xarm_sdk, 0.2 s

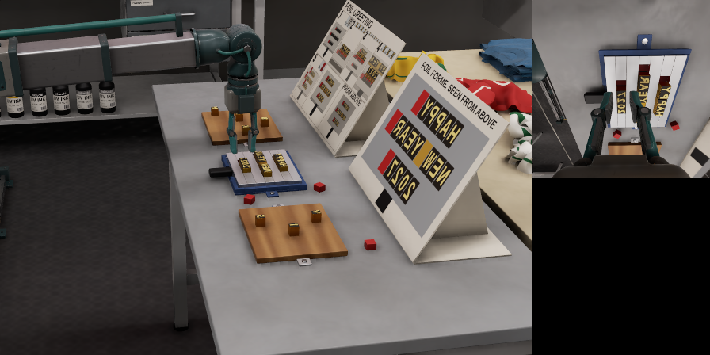R 820 18 64, 0 -1 -100, 100 2 0, 27. Base. Camera 482 -1742 808, 20 89 -42, 98 -21 2
arm.set_servo_cartesian([819.7, 17.8, 63.8, 179.8, 0.4, 90.9])
arm.set_gripper_position(241)
base.move(0.0, 0.0, 0.0)

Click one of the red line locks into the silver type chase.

arm.set_servo_cartesian([817.0, 0.1, 101.4, 180.0, 3.4, 105.3])
base.move(0.0, 0.1, 0.0)
